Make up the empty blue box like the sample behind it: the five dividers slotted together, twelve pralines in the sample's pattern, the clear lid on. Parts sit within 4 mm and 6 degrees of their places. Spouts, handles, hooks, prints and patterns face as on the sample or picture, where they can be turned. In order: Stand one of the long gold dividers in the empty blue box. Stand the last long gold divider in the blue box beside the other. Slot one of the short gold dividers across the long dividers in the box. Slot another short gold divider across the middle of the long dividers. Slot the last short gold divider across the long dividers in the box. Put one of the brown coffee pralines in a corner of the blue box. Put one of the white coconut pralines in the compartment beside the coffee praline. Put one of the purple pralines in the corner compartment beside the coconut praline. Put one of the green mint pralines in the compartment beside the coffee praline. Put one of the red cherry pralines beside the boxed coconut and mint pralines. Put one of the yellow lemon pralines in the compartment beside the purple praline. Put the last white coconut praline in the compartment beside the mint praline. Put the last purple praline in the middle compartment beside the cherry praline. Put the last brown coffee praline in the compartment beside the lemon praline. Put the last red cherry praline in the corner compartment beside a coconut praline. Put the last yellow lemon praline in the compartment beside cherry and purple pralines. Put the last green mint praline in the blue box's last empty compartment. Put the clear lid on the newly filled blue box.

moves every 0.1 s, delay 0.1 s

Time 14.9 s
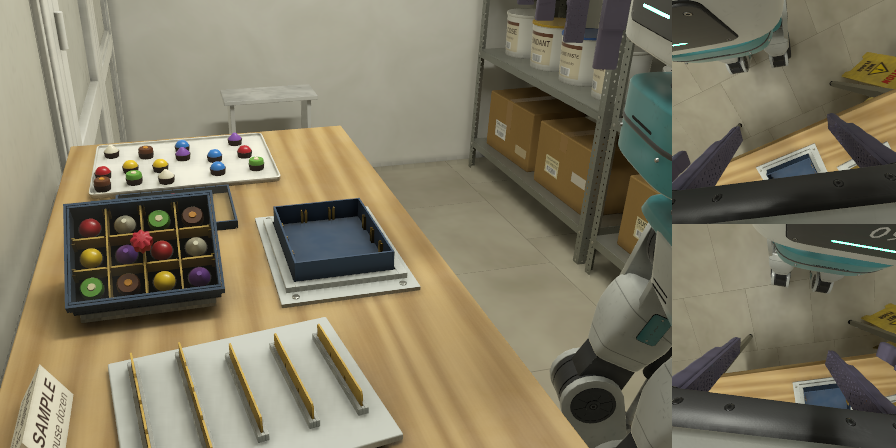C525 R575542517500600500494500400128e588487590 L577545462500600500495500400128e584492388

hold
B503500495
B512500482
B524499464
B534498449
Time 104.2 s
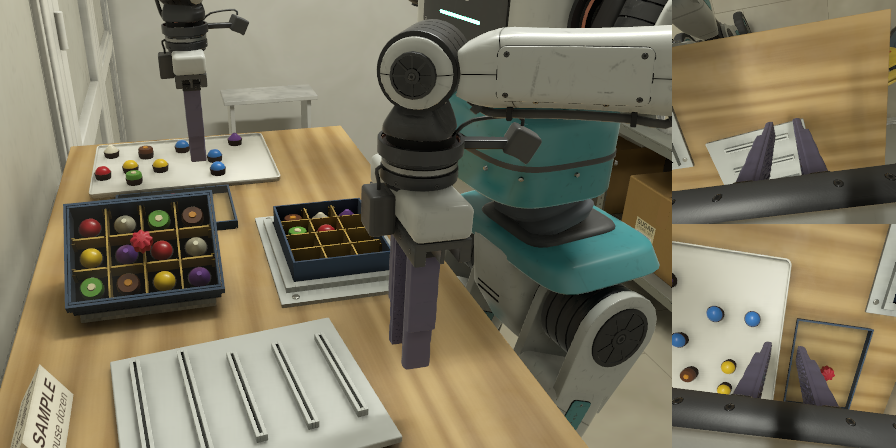C525 R441600527501600499522499403037e478523592 L519597385500600500523500403028e590525362

R460504535
R463509534
R472515526
R483520516
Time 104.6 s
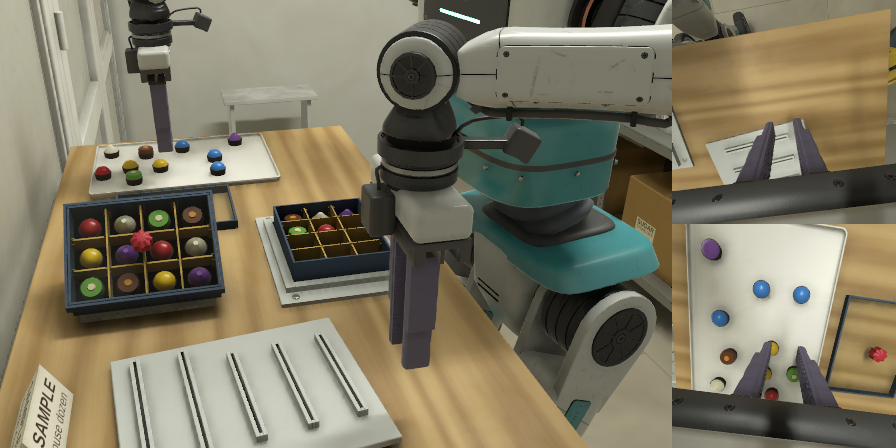C525 R426604541501600499522499403037e478525593 L519597385500600500523500403028e590525362

R492514506
R498505501
hold
hold
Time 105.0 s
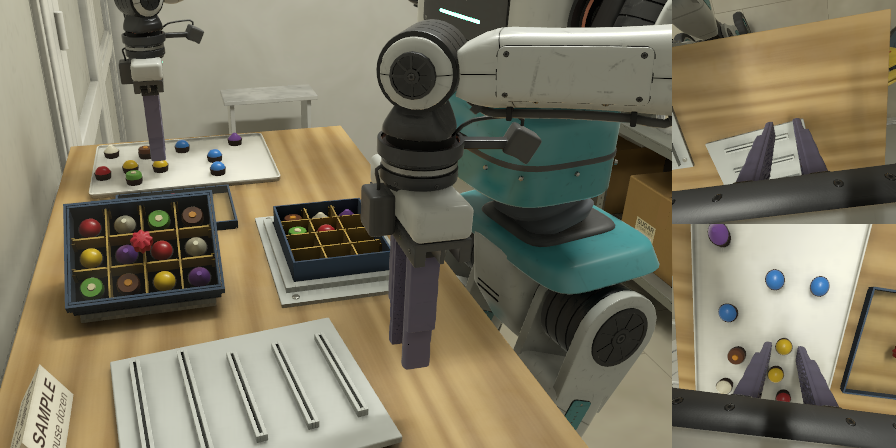C525 R424607543500600500522500403037e478527593 L519597385500600500523500403028e590525362

R500504500
R500509500
R500511501
R500510501
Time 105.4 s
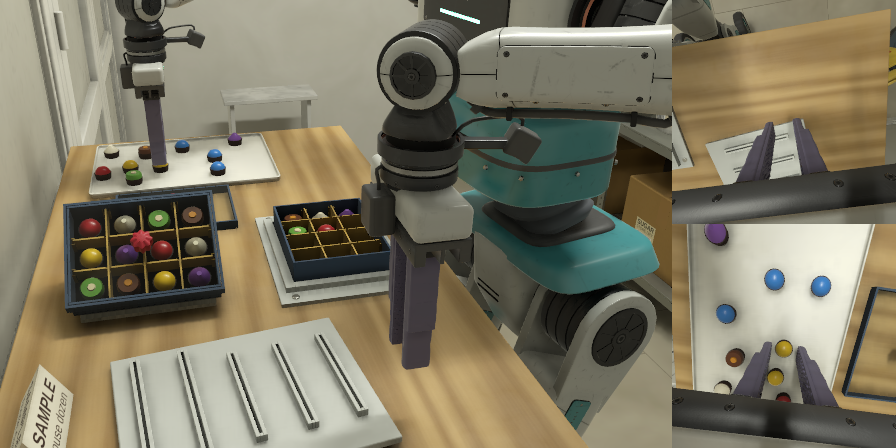C525 R424610543500600500522500403037e478528593 L519597385500600500523500403028e590525362

hold
hold
hold
R500500500
R500500500500500500497e500495499
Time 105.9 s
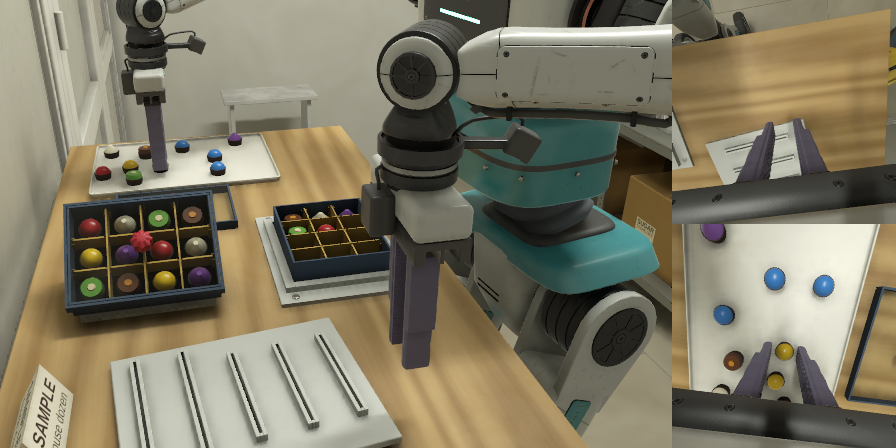C525 R424612543500600500522500403037e478529593 L519597385500600500523500403028e590525362

Re500495499
hold
R500500500500500500497
hold
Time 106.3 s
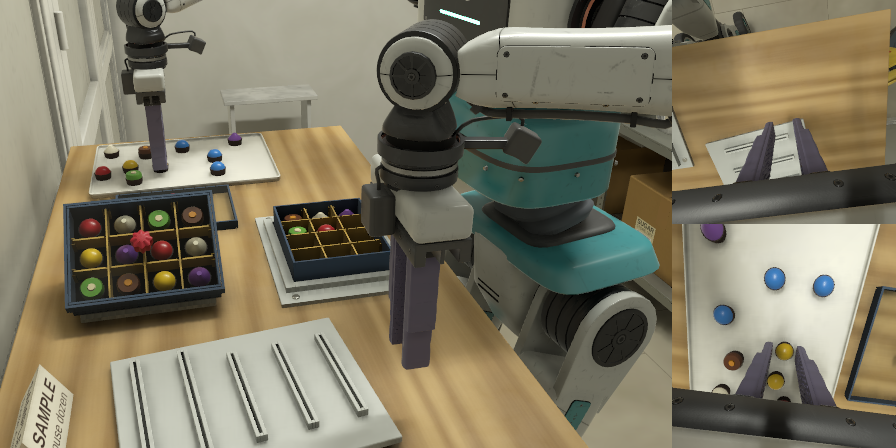C525 R424612543500600500522500403031e478527593 L519597385500600500523500403028e590525362

R500500500500500500497
hold
R500500500500500500497
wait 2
R501498500
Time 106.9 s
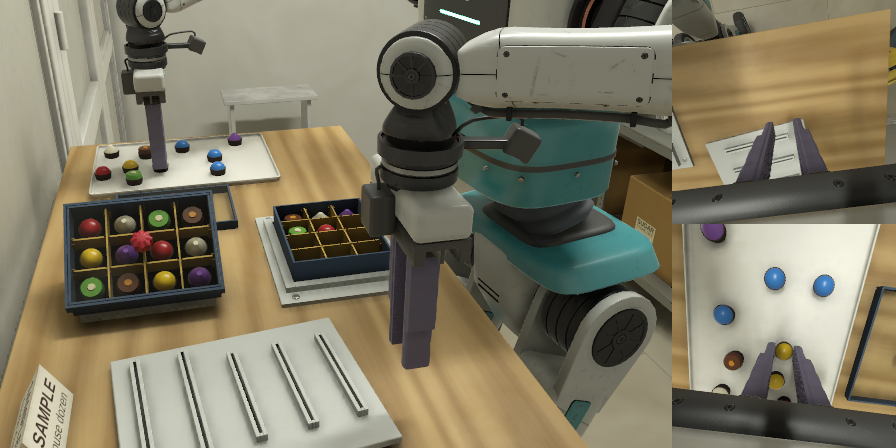C525 R424612543500600500522500403027e478527593 L519597385500600500523500403028e590525362

R502486498
R505473496
R515470488
R525475481
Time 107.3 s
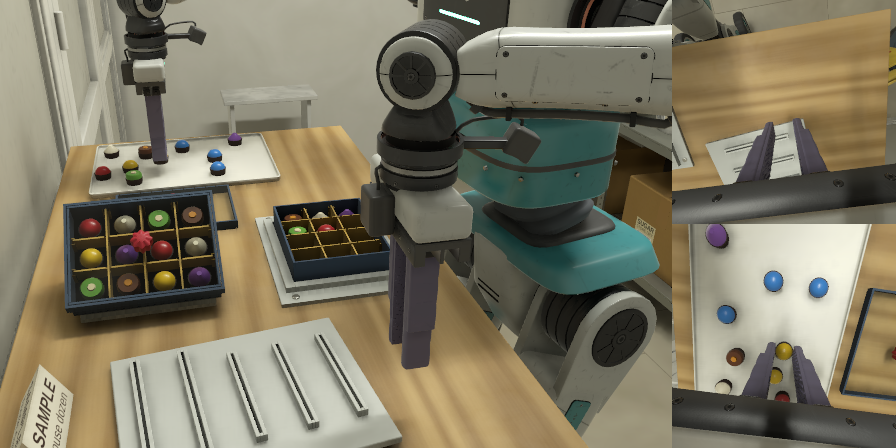C525 R425606542500600500522500403026e478526594 L519597385500600500523500403028e590525362

R534484474
R539492469
R542497467e496493492
R543499467
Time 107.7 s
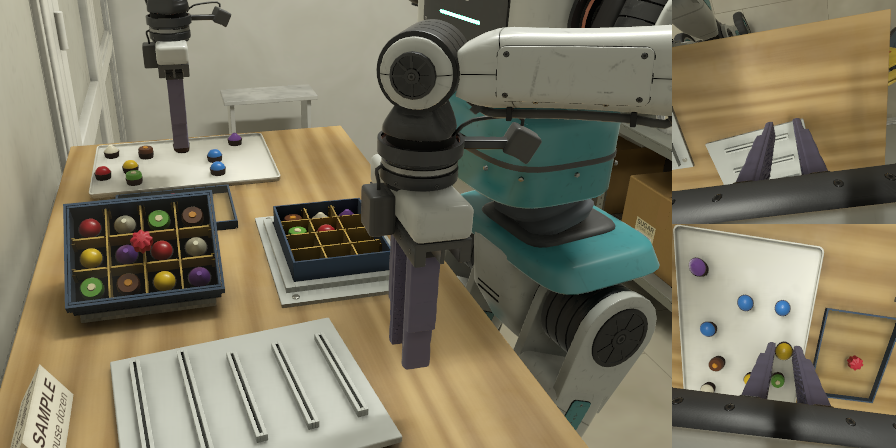C525 R441598530499600500522500403026e479522593 L519597385500600500523500403028e590525362

R543500467
R542500467
R542500467e490493479
R542500467e489492474
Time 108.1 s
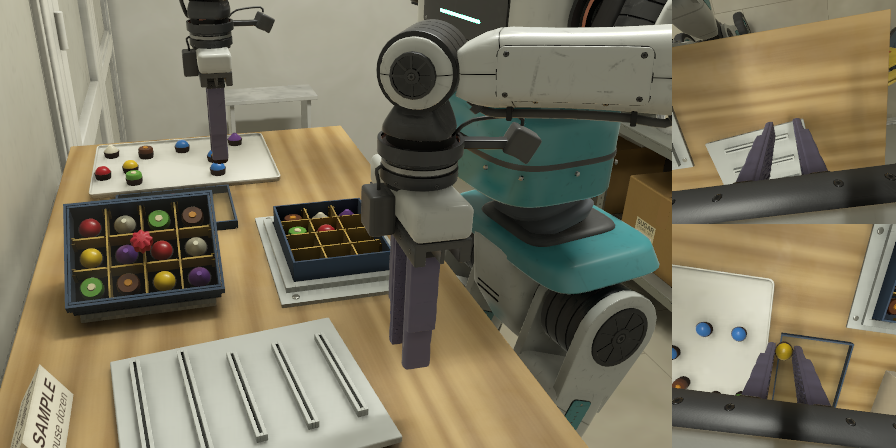C525 R459598515499600500522500403026e475519586 L519597385500600500523500403028e590524362

R542500467e489492471
R542500467
R542500467
R543500467
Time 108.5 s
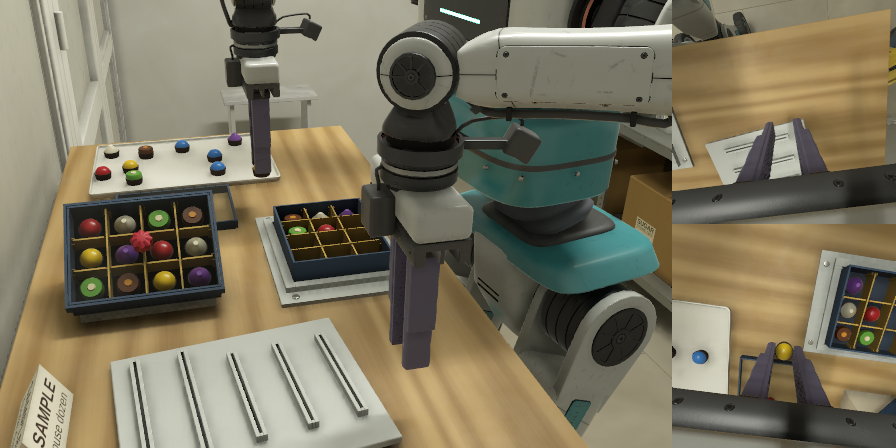C525 R478598500500600500522500403026e470516571 L519597385500600500523500403028e590524362

R542500467
R542500467e497492451
R542502467
R541504468
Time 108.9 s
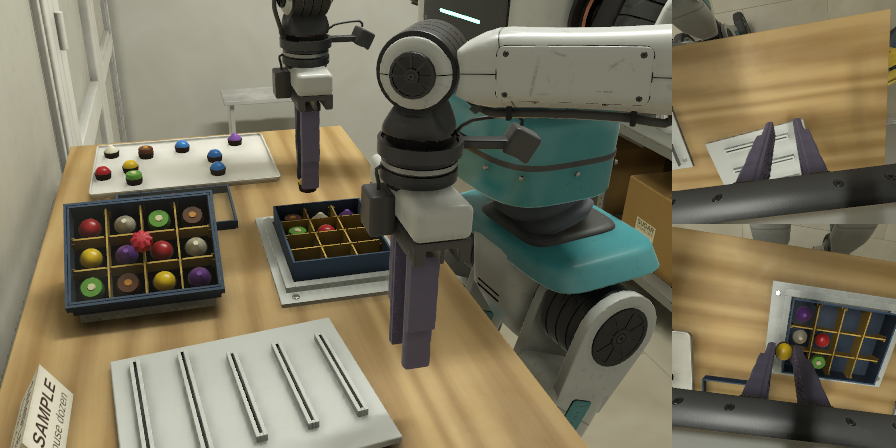C525 R496598486500600501522501403026e468513550 L519597385500600500523500403028e590524362

R532509475
R521514483
R511518492
R503517498
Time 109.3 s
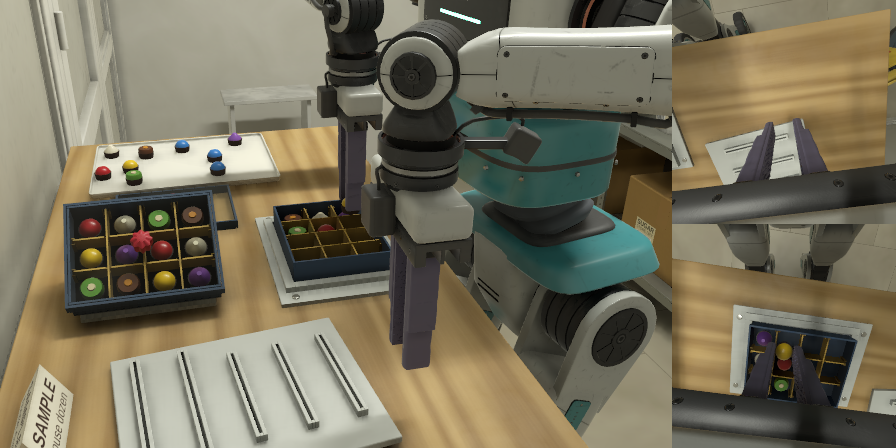C525 R509603476500600500522501403026e469516536 L519597385500600500523500403028e590524362

R500510500
hold
hold
R499500500500499500511
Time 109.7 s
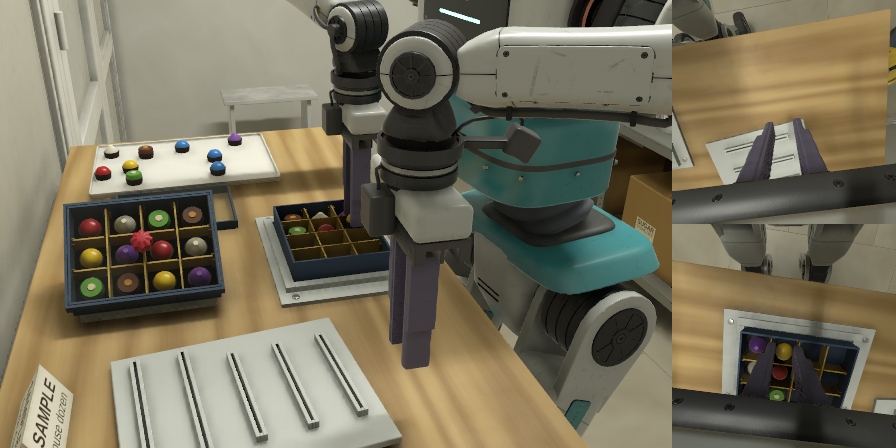C525 R509607476500600500522500403026e469518536 L519597385500600500523500403028e590525362

hold
R500500500
hold
hold
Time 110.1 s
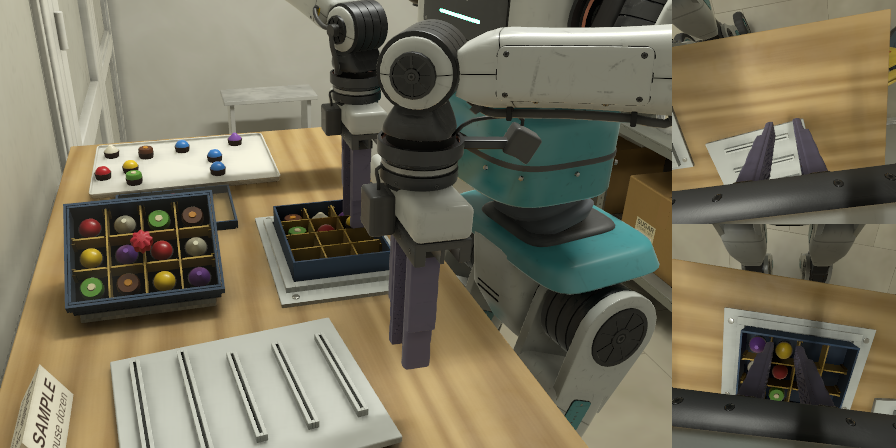C525 R509607476500600500523500403037e469518536 L519597385500600500523500403028e590525362

hold
R499498501
R495490503
R489482508
R476484519e498489533
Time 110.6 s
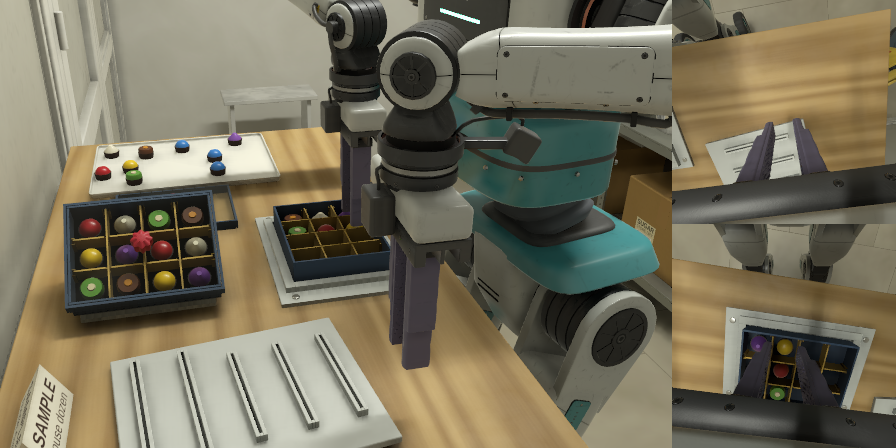C525 R507604477500600500523500403037e468516539 L519597385500600500523500403028e590525362

R463491528
R456496532
R455499533
R456500533
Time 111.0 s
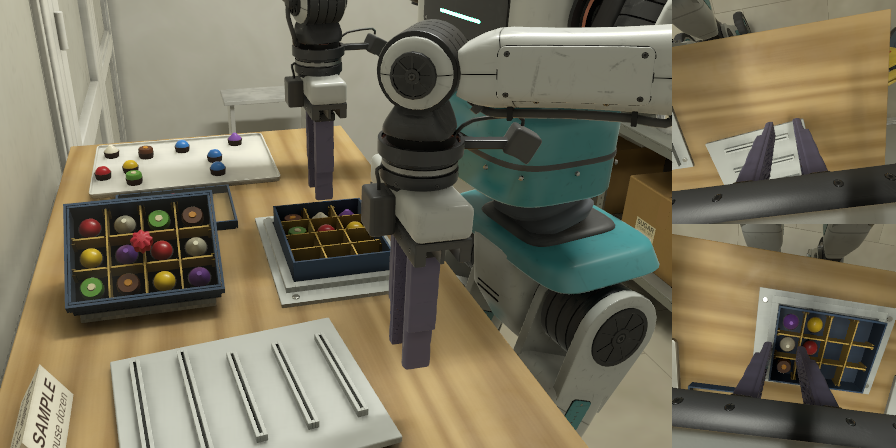C525 R491600489501600500523499403037e468516561 L519597385500600500523500403028e590524362

R456501533
R456501534e510504539
R456500533e511503535
R456499533e511505530
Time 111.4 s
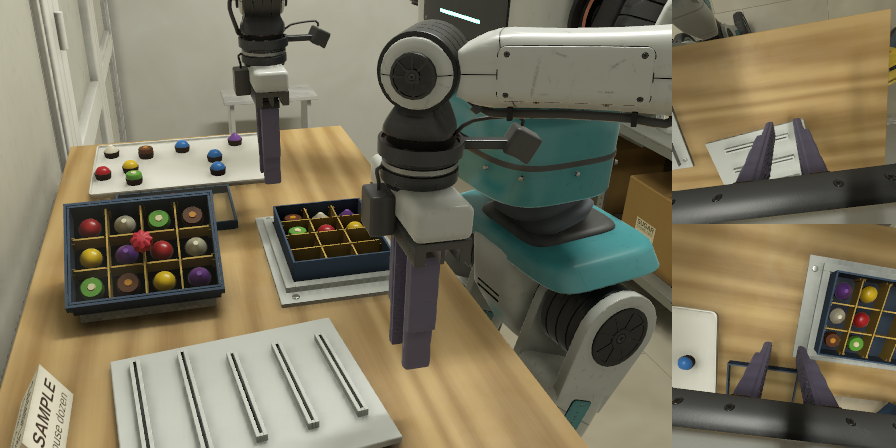C525 R472600504501600500523499403037e472518580 L519597385500600500523500403028e590525362

R455500533e510506525
R455500533e510504522
R456500533
R456500532
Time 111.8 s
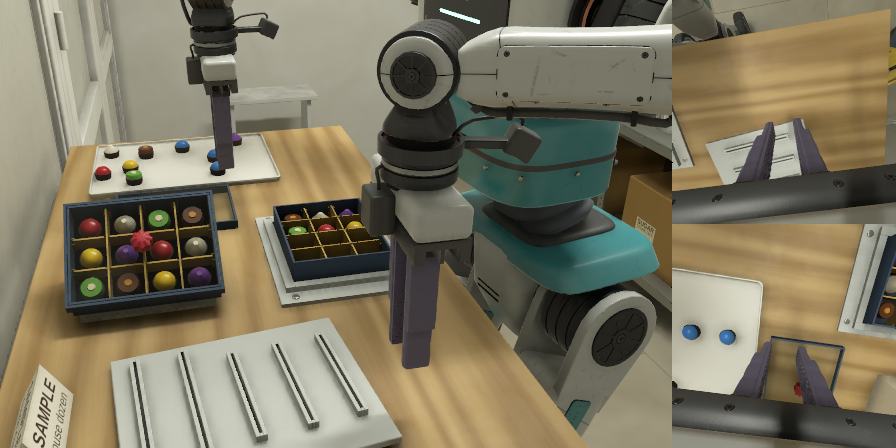C525 R453600519501600500523499403037e477521590 L519597385500600500523500403028e590525362

R456500532
R456500533
R456500533
R455500533e498500497
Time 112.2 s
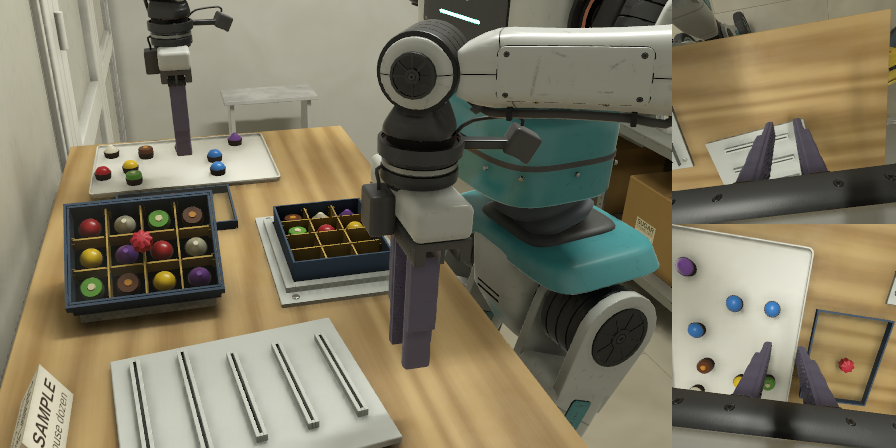C525 R433600533501600500523499403037e478524593 L519597385500600500523500403028e590525362

R455500532
R456500532
R456501533
R455504532
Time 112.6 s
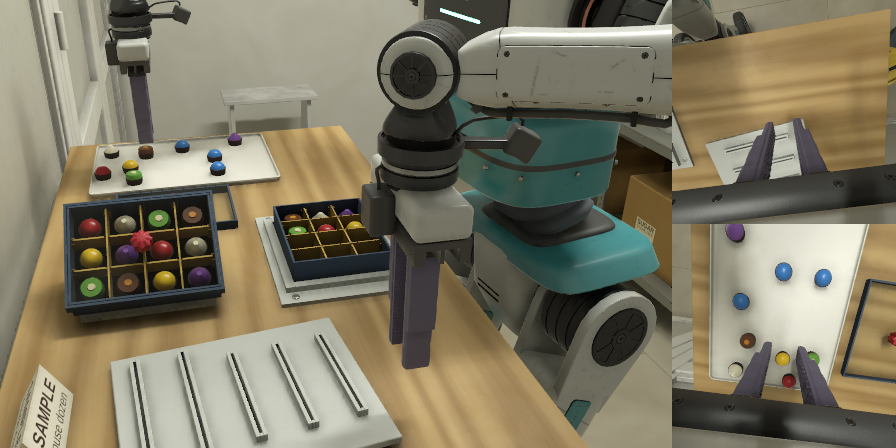C525 R417600546501600500523499403037e476524590 L519597385500600500523500403028e590525362

R458509530
R468516522
R480520513
R490514505
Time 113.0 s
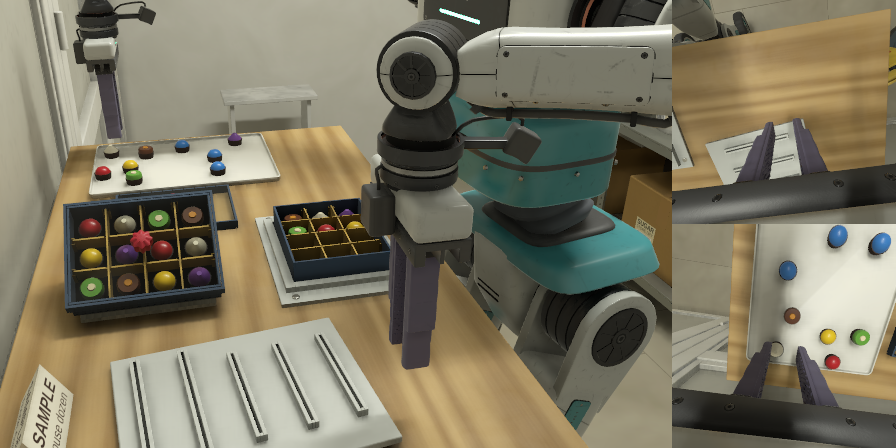C525 R399605560501600500523499403037e470531578 L519597385500600500523500403028e590525362

R496505501
hold
hold
R500505500
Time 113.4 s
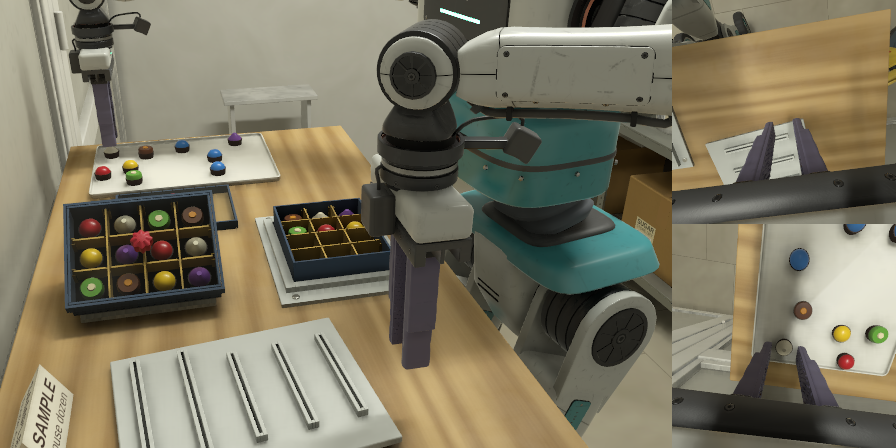C525 R397607561500600500523500403037e470531577 L519597385500600500523500403028e590525362

R500509500
R500511500
R499510500
R499506500
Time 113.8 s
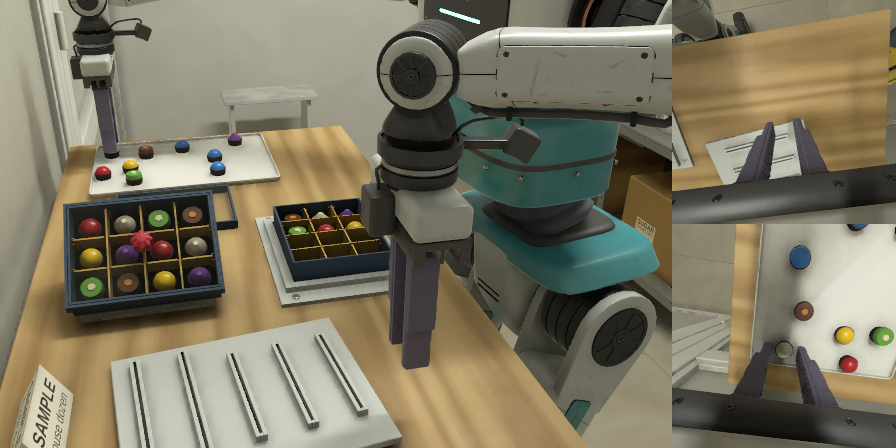C525 R397611561500600500523500403037e470533577 L519597385500600500523500403028e590525362

hold
hold
hold
R500500500500501500497
R500500500500501500496
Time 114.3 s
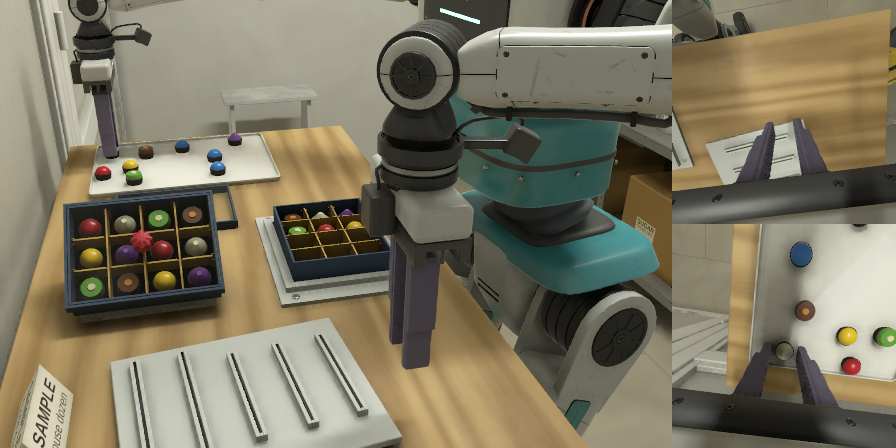C525 R397612561500600500523500403037e469534576 L519597385500600500523500403028e590525362

R500500500500500500500
R500500500500500500497
hold
R500500500500500500497
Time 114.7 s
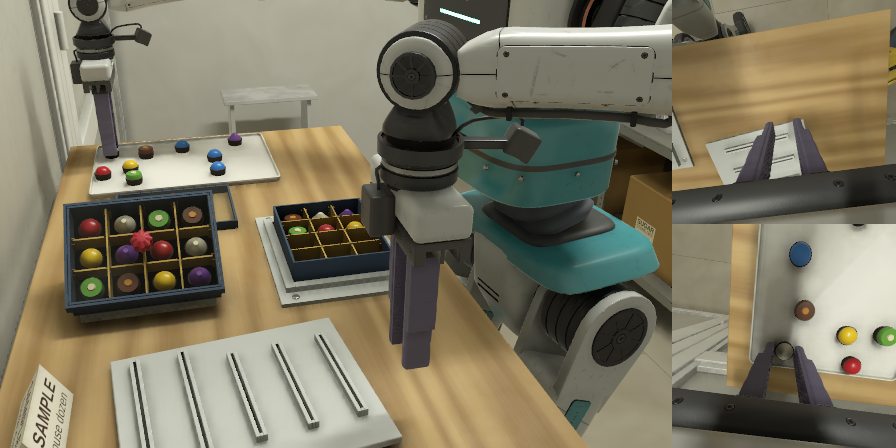C525 R397612561500600500522500403030e469534576 L519597385500600500523500403028e590525362

hold
R500500500500500500497
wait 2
R501492499e501493501
R503477497e502485505
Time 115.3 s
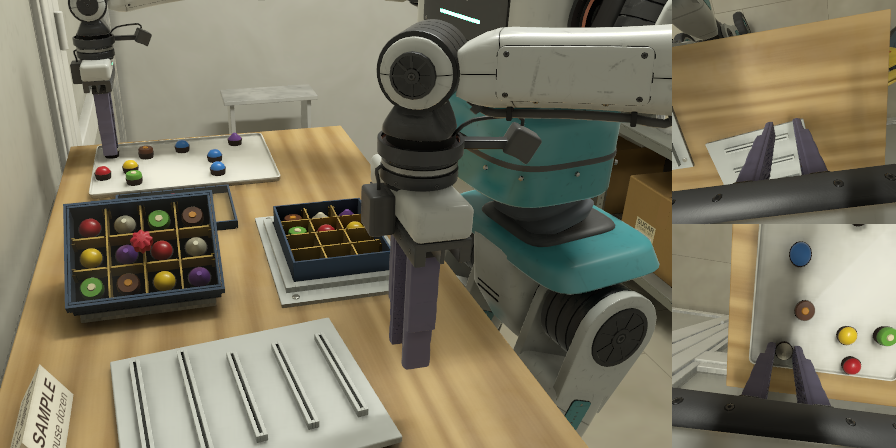C525 R397612561500600500522500403026e470533577 L519597385500600500523500403028e590524362

R510469490e505480512
R521471479
R530479469
R535489463
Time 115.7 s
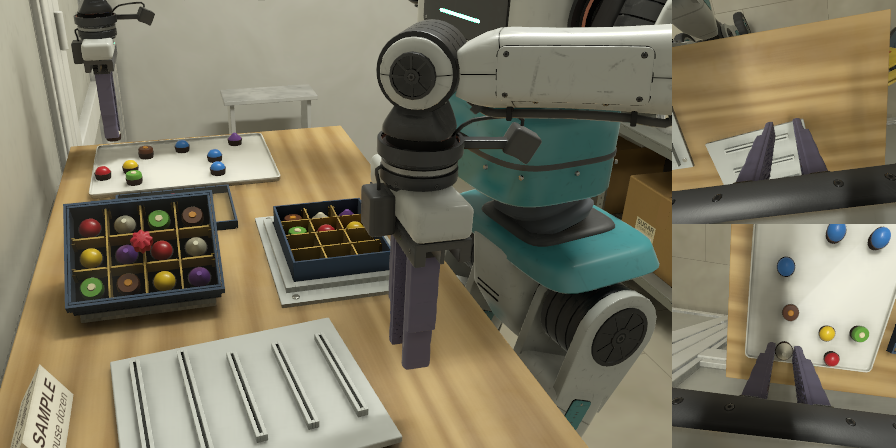C525 R401601556500600500522500403026e472526582 L519597385500600500523500403028e590524362

R538496461
R538499460e504492505
R538500460
R538500459
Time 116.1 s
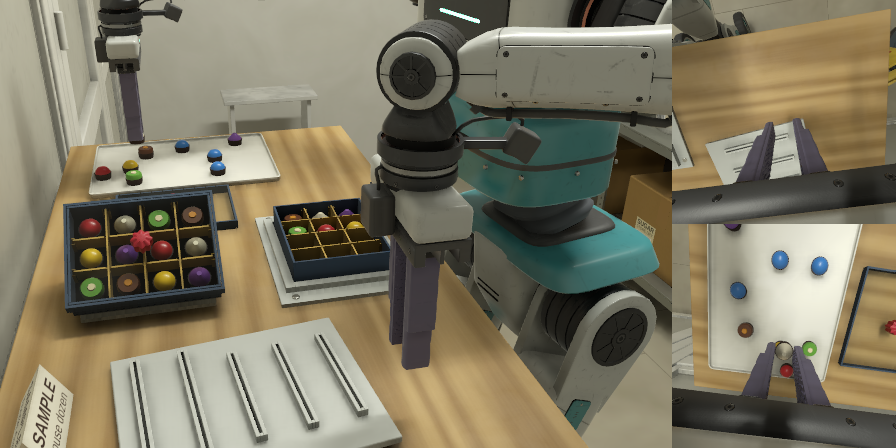C525 R419598537499600500522501403026e475522587 L519597385500600500523500403028e590525362

R538500460
R538500460
R538500460e495495487
R538501460e494493483
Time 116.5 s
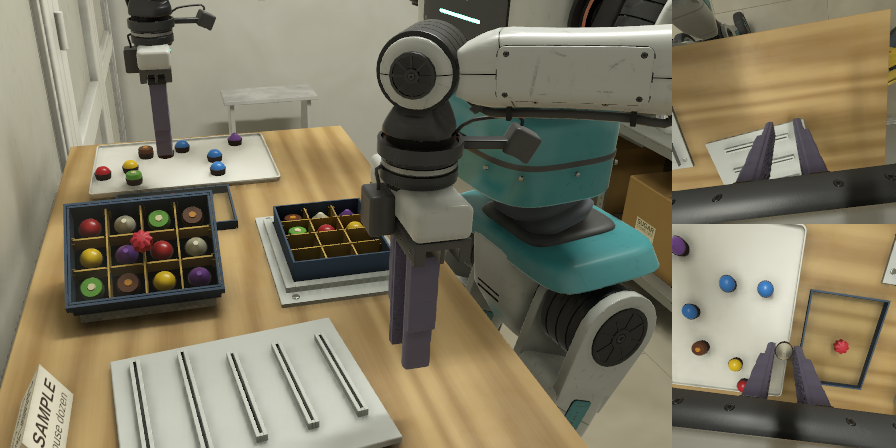C525 R436598519499600500522501403026e473520583 L519597385500600500523500403028e590525362

R538500460e493493479
R538500461e492495474
R537500461e492496471
R538500460e493495469
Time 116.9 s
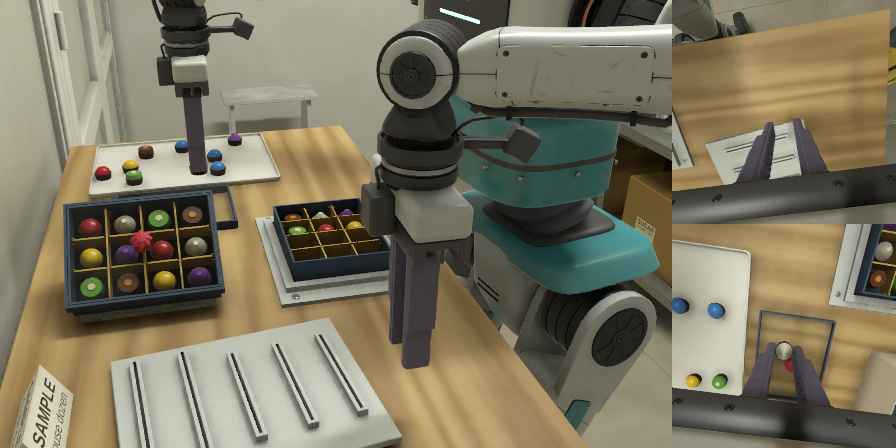C525 R452598502500600501522501403026e470517572 L519597385500600500523500403028e590524362

R538500460e494495466
R538500460e496494463
R538500461
R537500460
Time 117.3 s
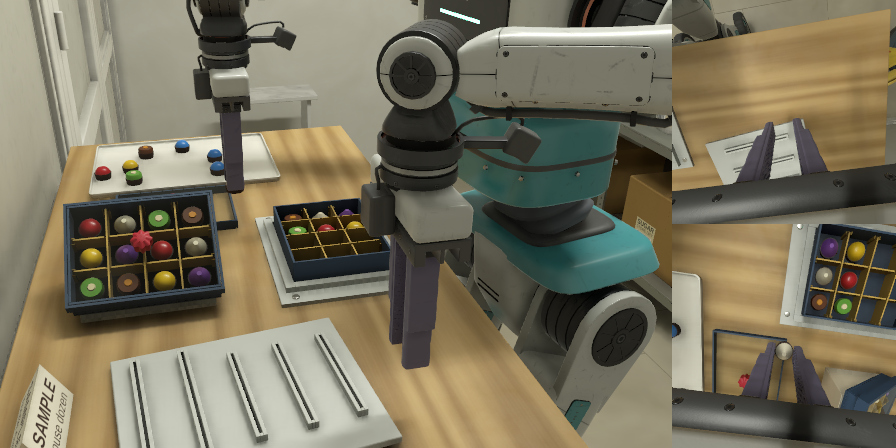C525 R469598484500600501522501403026e468515555 L519597385500600500523500403028e590525362

R537501460
R538502461
R533506465e506500460
R525512473
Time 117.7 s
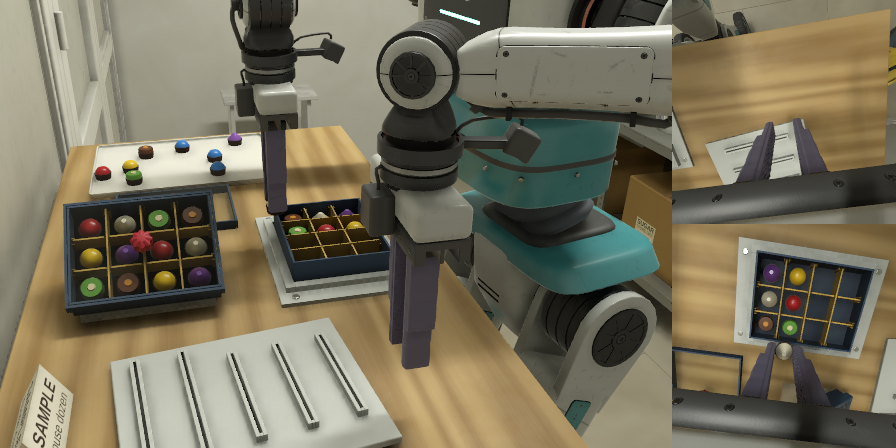C525 R485599467500600501522501403026e469515536 L519597385500600500523500403028e590525362

R516516484
R506518493
R500514499
hold
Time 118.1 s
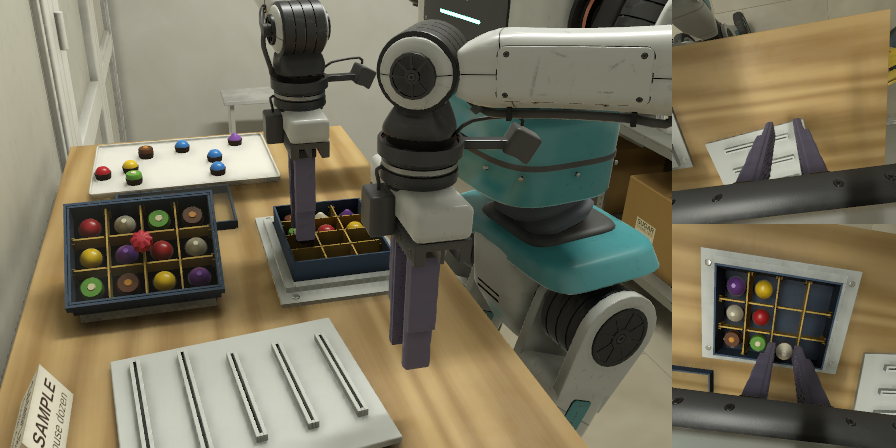C525 R491606461500600500522500403026e470519530 L519597385500600500523500403028e590525362

R500501500
R500500500
hold
R500500500500500500511
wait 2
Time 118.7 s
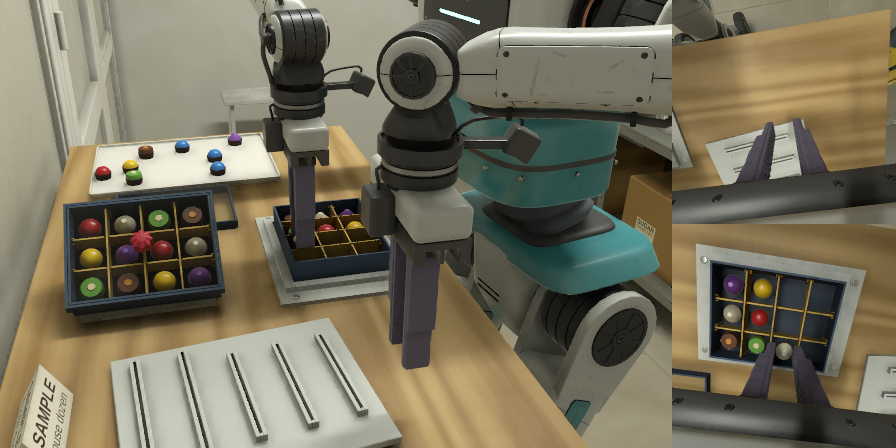C525 R491607461500600500522500403026e470519530 L519597385500600500523500403028e590525362

hold
hold
hold
R499495503
R498486508
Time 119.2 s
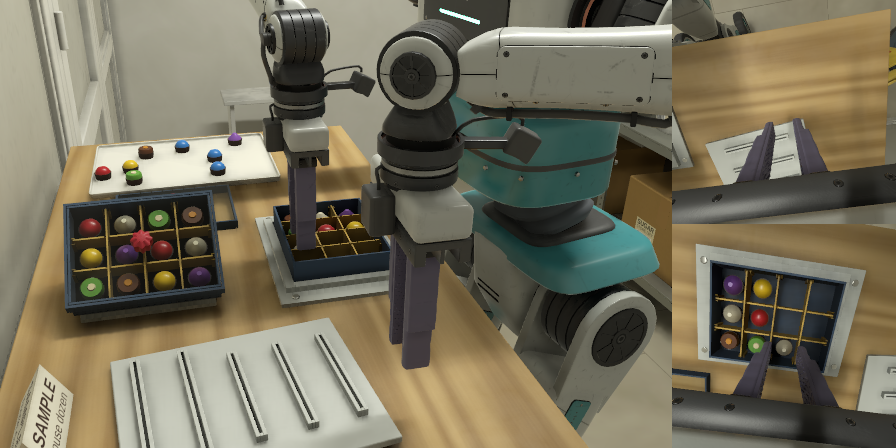C525 R491606461500600500522500403037e470518530 L519597385500600500523500403028e590525362

R493482519
R488486535
R484493547e495492548
R483498551e498495552
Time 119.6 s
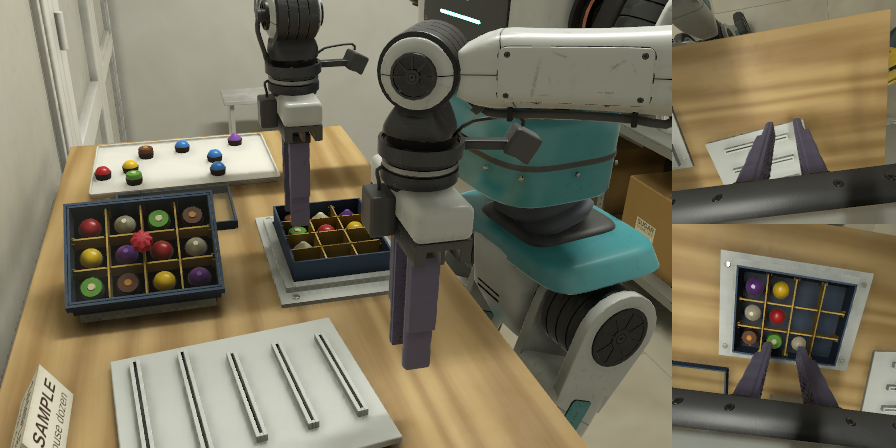C525 R488600469500600500522500403037e468515540 L519597385500600500523500403028e590525362

R483499550e501499553
R483500551e504503555
R483500551e508504554
R483501551e513504553
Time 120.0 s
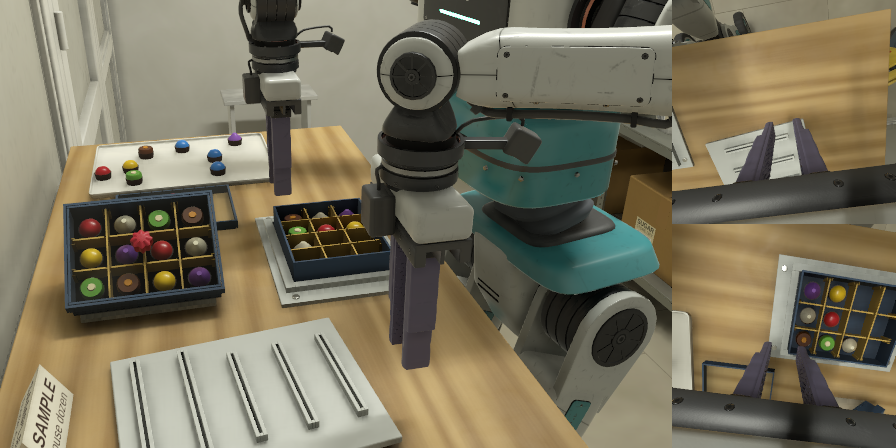C525 R480600495500600499522499403037e470515571 L519597385500600500523500403028e590524362

R483500550
R483500550
R483500551
R483500551
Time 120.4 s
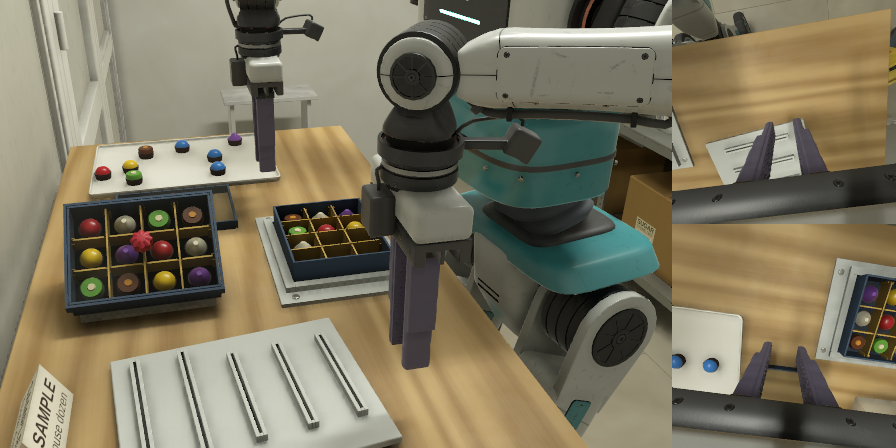C525 R472600517500600499522499403037e480520594 L519597385500600500523500403028e590525362

R483500551
R483500550e532511538
R482500550
R482500551
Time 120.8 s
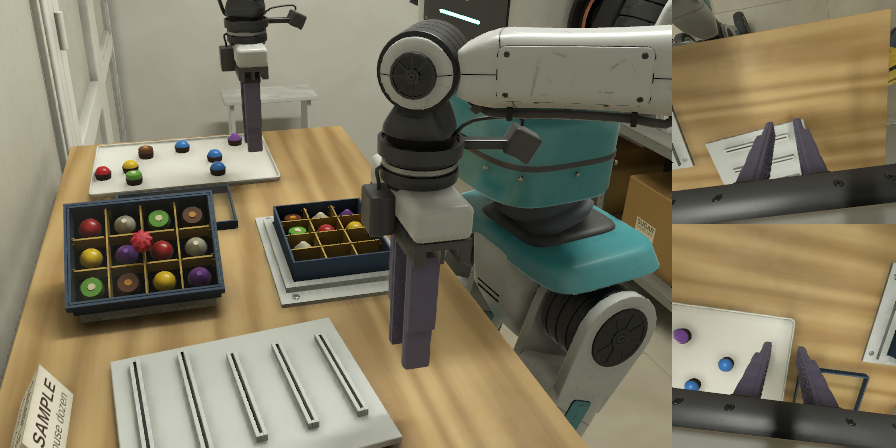C525 R466600536500600499522499403037e490524607 L519597385500600500523500403028e590525362

R483500551
R483500550
R483502550
R483507550
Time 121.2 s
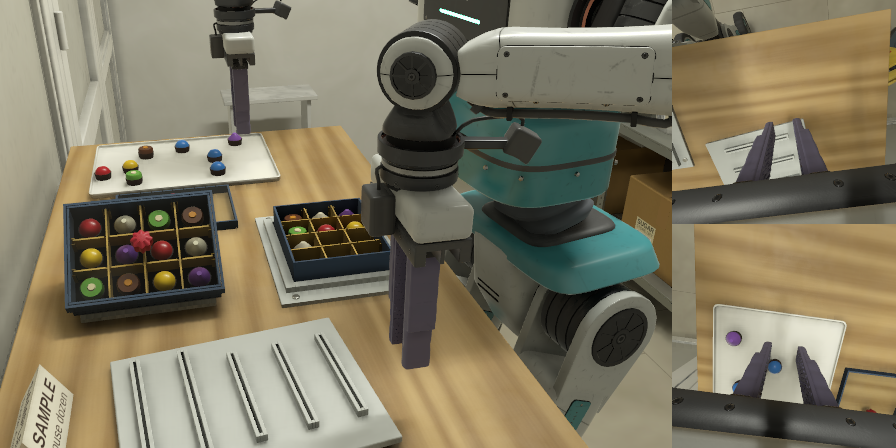C525 R459600559500600499522499403037e504531619 L519597385500600500523500403028e590525362

R486513542
R490519528
R494517515
R497508505
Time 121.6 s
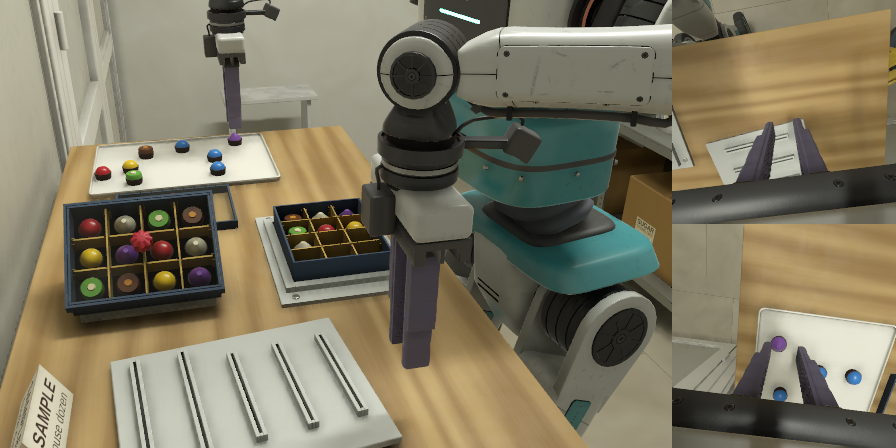C525 R453605576501600499522499403037e512535623 L519597385500600500523500403028e590525362

R500502501
hold
hold
R500504499
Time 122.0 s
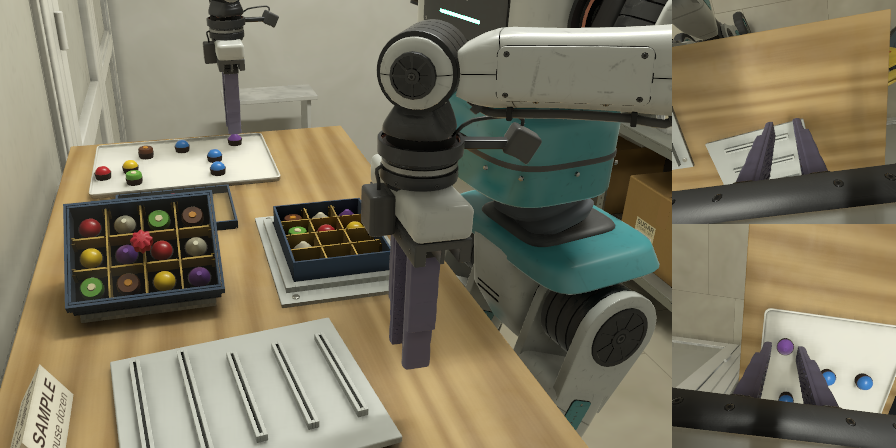C525 R452607578500600500522500403037e513535623 L519597385500600500523500403028e590525362

R501509499
R501511500
R500510500
hold
